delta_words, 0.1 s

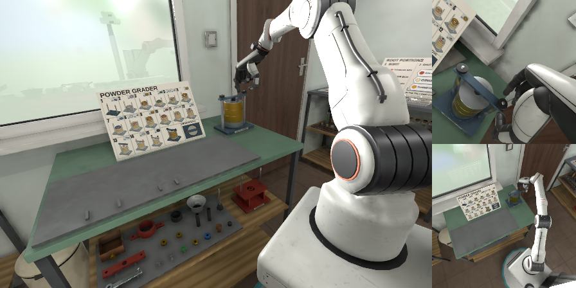R 146 190 1051, 0 100 0, -67 0 74, 34, tips 23 33 157, 21 116 178, 9 61 105, -14 58 93, -30 55 85. Base. Camera 392, -2 43 90, 100 6 0

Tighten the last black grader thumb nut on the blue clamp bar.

R left 1 down 1 away 2 ccw 4 close 8t500505498i500495499m500500499r500500500l500501499 B500500500
